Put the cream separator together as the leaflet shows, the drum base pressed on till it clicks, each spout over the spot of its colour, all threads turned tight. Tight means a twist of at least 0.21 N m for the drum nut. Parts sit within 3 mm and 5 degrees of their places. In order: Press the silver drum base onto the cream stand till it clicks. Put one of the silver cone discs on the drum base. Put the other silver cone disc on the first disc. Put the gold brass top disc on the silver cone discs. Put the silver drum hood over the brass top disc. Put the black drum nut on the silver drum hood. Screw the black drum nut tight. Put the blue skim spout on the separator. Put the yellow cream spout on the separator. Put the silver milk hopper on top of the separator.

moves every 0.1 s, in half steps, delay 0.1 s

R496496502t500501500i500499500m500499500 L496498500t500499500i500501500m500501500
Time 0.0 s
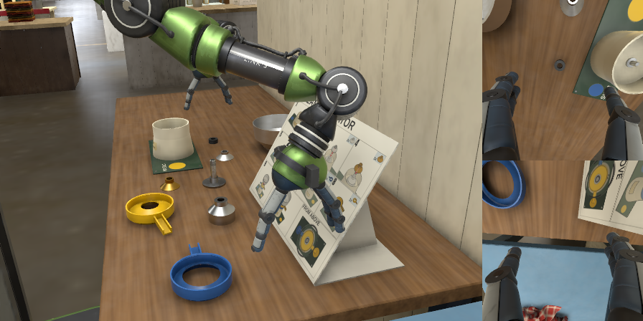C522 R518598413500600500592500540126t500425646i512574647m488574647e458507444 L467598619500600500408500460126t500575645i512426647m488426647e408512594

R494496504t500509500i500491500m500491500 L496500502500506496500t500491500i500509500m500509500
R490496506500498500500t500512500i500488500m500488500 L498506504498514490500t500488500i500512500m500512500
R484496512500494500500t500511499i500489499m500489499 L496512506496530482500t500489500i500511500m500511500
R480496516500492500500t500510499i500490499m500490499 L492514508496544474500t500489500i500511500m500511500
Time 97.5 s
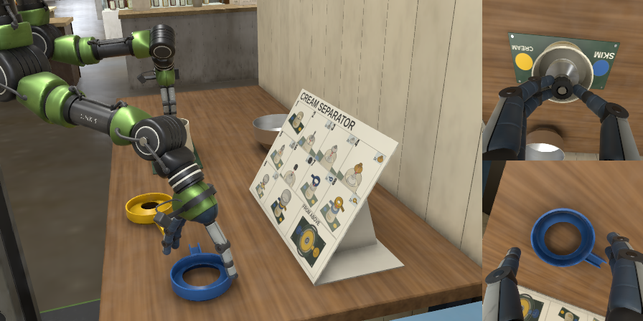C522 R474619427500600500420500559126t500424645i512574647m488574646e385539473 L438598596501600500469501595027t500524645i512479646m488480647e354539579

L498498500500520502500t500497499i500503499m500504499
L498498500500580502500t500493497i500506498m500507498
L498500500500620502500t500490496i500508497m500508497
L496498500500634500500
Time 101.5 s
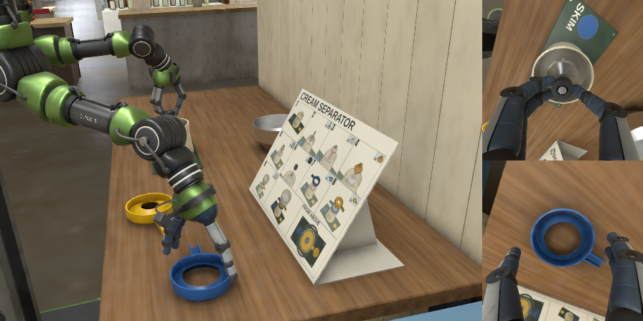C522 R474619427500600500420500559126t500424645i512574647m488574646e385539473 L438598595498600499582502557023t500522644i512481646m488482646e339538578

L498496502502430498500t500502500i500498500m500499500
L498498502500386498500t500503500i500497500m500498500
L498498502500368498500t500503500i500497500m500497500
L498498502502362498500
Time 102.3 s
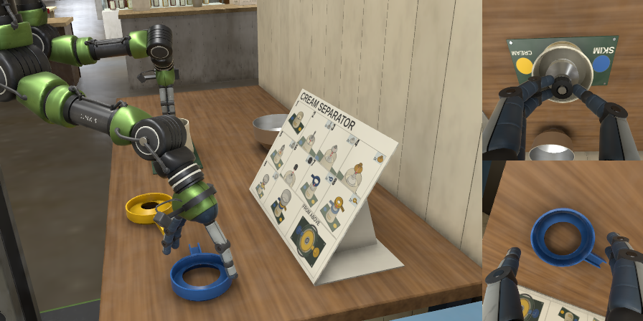C522 R474619427500600500420500559126t500424645i512574647m488574646e385539473 L438598596501600500479501598026t500523645i512479647m488480646e353539579

L496498500500476502500t500495499i500504499m500504499
L496500500500546502500t500491497i500507498m500506498
L498500500500598502500t500491497m500507498
L498498500500628500500t500490497i500509497m500507498
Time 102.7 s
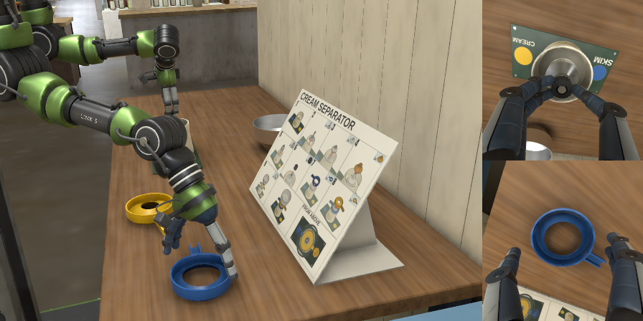C522 R474619427500600500420500559126t500424645i512574647m488574646e385539473 L438598596500600500471500596024t500522645i512480646m488481646e357539579

L498498500500638500500m500507498
L498498500500640500500
L498498500500638498500
L496498500500636498500
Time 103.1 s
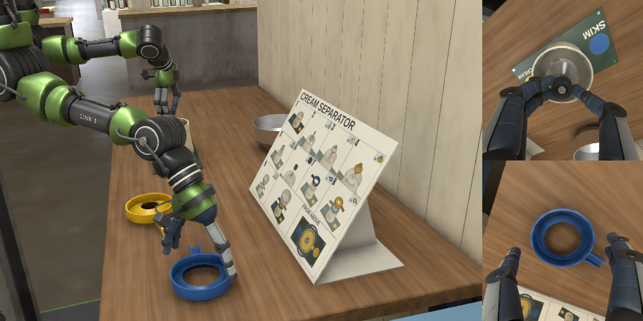C522 R474619427500600500420500559126t500424645i512574647m488574646e385539473 L438598596499600499548501588023t500521645i512480646m488482646e345539579

L498498500502612496500t500493498i500506498m500505499
L498498502502538496500t500498500i500502500m500501500
L496498502502458496500t500501500i500499500m500499500
L496498502500400498500t500502500i500498500m500498500
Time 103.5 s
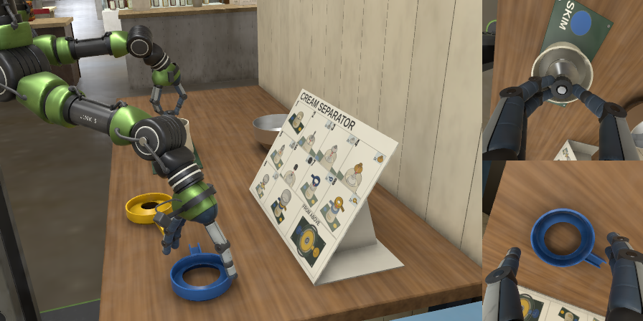C522 R474619427500600500420500559126t500424645i512574647m488574646e385539473 L438598596499600500584501554025t500522645i512480647m488481646e337538578

L498498502500374498500t500503500i500496500m500497500
L500498502500364500500t500503500i500496500m500497500
L500498500502362500500t500501500i500502500m500502500
L498498500502360500500t500496499i500504499m500503499
